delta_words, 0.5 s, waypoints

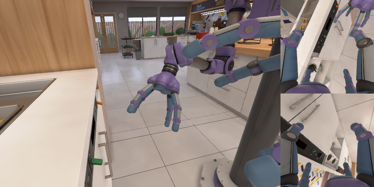R 33 299 445, -41 77 -49, 64 -14 -75, 195, tips 0 -110 179, 109 0 179, 0 109 179, -109 0 179. L 142 111 187, -73 63 28, 32 -4 94, 195, tips 0 110 179, 110 0 179, 0 -110 179, -110 0 179. Camera 1144, -1 41 91, 100 4 0

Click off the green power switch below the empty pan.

R right 4 up 3 away 6 tipaway 0t500500500i500500500m500500500r500500500 L right 0 tipaway 0
